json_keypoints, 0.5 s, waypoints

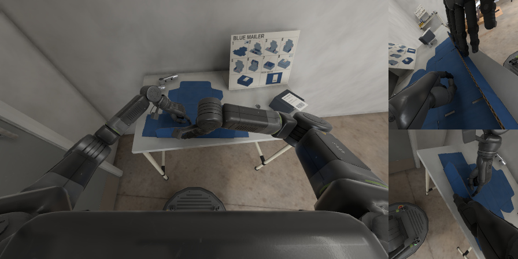R 314 -21 88, -37 -20 -91, 78 46 -42, 29, tips 55 104 74, 26 141 100, 4 153 101, -17 142 101, -40 123 85. L 499 84 12, 0 2 -100, -9 100 2, 0, tips 33 -78 95, 28 -112 121, 5 -40 64, -10 -38 58, -22 -38 54. Base. Head 0 55. Camera 83 0 588, 54 0 -84, 0 -100 0
{"right": {"points": [359.0, 3.2, 197.0, 295.3, -32.4, 98.7, 333.2, -10.2, 78.1], "thumb": [55.3, 103.6, 74.5], "index": [26.3, 140.8, 100.4], "middle": [4.1, 153.5, 101.1], "ring": [-16.7, 141.8, 100.7], "little": [-39.9, 123.4, 85.0]}, "left": {"points": [499.3, 80.8, 131.5, 498.4, 93.7, 11.8, 500.1, 73.8, 11.3], "thumb": [32.5, -78.4, 94.6], "index": [28.1, -111.8, 120.8], "middle": [5.1, -40.1, 63.6], "ring": [-9.7, -38.1, 58.3], "little": [-22.2, -37.9, 54.2]}, "base": [0.0, 0.0, 0.000], "head": [-0.001, 0.959]}

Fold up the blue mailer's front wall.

{"right": {"points": [398.0, 2.4, 178.0, 335.5, -33.1, 78.8, 374.9, -10.3, 58.3], "index": [27.0, 143.2, 97.2], "middle": [2.7, 156.0, 99.8], "ring": [-18.0, 147.8, 93.5], "little": [-40.2, 122.8, 85.7]}, "left": {"points": [497.3, 78.4, 126.0, 496.1, 94.6, 6.7, 497.8, 74.7, 5.6], "thumb": [32.5, -78.4, 94.7], "index": [30.1, -104.6, 122.8], "middle": [5.0, -40.1, 63.5], "ring": [-9.7, -38.1, 58.2], "little": [-22.0, -38.0, 54.1]}, "base": [0.0, 0.1, 0.000]}
